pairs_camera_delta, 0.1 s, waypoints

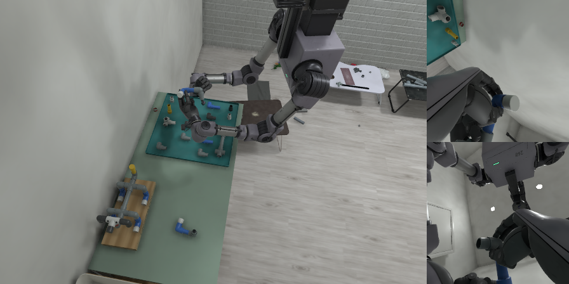R -62 -251 1393, -26 41 -87, 75 -48 -45, 24, tips 15 28 123, 22 65 125, 5 69 125, -12 43 56, -28 40 51. L -147 -245 1399, -9 -95 -31, 50 23 -83, 24, tips 10 -33 121, 22 -69 126, 5 -74 128, -12 -43 56, -28 -41 51. Base. Camera 1428, 3 -57 -82

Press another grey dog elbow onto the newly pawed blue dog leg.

R: position x=-6 y=+0 z=+1 rotation rx=+0.1 ry=+0.5 rz=+0.0 grip=-15 thumb thumb_x=+6 thumb_y=+45 thumb_z=-25 index index_x=-2 index_y=-27 index_z=-12 middle middle_x=+0 middle_y=-32 middle_z=-17 ring ring_x=+0 ring_y=+0 ring_z=+0 little little_x=+1 little_y=-1 little_z=+2 | L: position x=+5 y=-1 z=-1 rotation rx=+0.5 ry=-0.1 rz=+0.5 grip=-14 thumb thumb_x=+8 thumb_y=-43 thumb_z=-27 index index_x=-2 index_y=+31 index_z=-11 middle middle_x=+0 middle_y=+35 middle_z=-17 ring ring_x=+0 ring_y=+0 ring_z=+0 little little_x=+0 little_y=+0 little_z=+0 | base forward=+0 left=+0 turn_left=+0.0
